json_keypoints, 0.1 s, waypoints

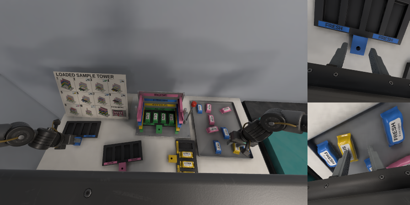R 338 -447 39, 0 -1 -100, 22 97 -1, 40. L 340 461 50, 26 0 -96, 2 -100 1, 50. Base. Head 1 56. Camera 120 1 772, 56 1 -83, 2 -100 0
{"right": {"points": [337.9, -446.0, 159.0, 331.2, -476.4, 39.3, 344.6, -417.6, 38.8]}, "left": {"points": [308.7, 461.7, 165.3, 341.0, 426.3, 49.9, 339.6, 495.9, 49.1]}, "base": [0.0, 0.0, 0.000], "head": [0.017, 0.976]}

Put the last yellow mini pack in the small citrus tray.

{"right": {"points": [337.0, -446.6, 163.0, 330.6, -475.2, 43.1, 343.4, -419.1, 42.8]}, "left": {"points": [309.1, 461.1, 165.5, 341.8, 426.3, 50.1, 340.5, 495.8, 49.7]}, "base": [-0.1, 0.0, -0.001], "head": [0.010, 0.972]}
